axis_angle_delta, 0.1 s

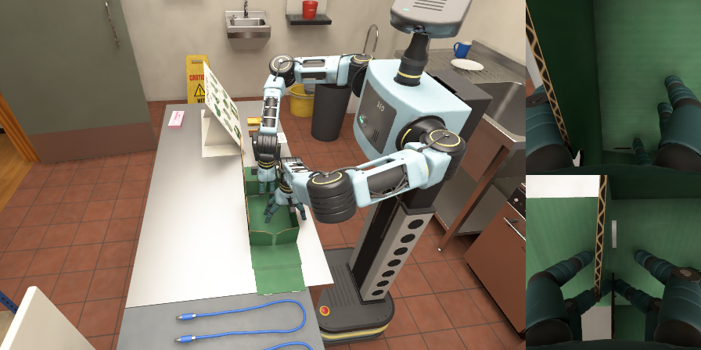R 412 -88 21, 0 0 -100, 2 100 0, 46, tips 18 -31 131, 19 31 131, -19 6 125, -19 -7 126. L 357 30 14, 0 0 -100, 100 -2 0, 112, tips 19 66 131, 19 -66 131, -19 -66 131, -19 66 131. Base. Camera 548 727 834, -11 -74 -66, -99 13 2

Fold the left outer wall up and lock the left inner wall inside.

right position: -0.1 0.0 -0.3; rotation: -0.06 0.99 0.13 0.4; gripper: 4.6; thumb: 0.0 0.0 0.0; index: 0.0 0.1 0.0; middle: 0.0 -1.1 -0.5; ring: 0.0 1.1 -0.6
left position: 0.0 0.1 -0.8; rotation: 0.04 1.00 -0.05 3.1; gripper: 10.1; thumb: 0.0 -0.5 0.2; index: 0.0 0.0 0.0; middle: 0.0 -0.1 0.0; ring: 0.0 -0.1 0.1
base: 0.0 0.0 0.0
